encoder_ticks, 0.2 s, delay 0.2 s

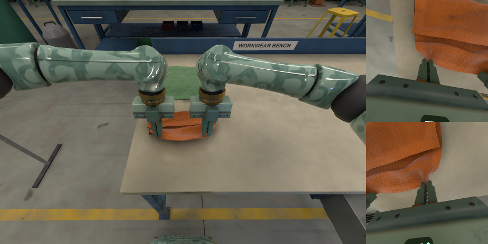R joints 94 24 -86 98 134 -117 112, 456 -76 873, -22 0 -97, 2 -100 0, 4. L joints 106 24 -102 98 135 -101 104, 454 81 873, -23 1 -97, 1 -100 -1, 4. Torso joints 238. Base. Head 0 52. Camera 186 0 1265, 62 0 -78, 0 -100 0
3119,2323,1065,3159,3572,721,3321,4,3254,2321,891,3165,3589,899,3231,4,238,0,0,2048,2047,2634

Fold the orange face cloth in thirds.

3085,2370,1044,3351,3416,789,3424,0,3235,2353,879,3348,3416,966,3365,0,238,0,0,2048,2047,2634
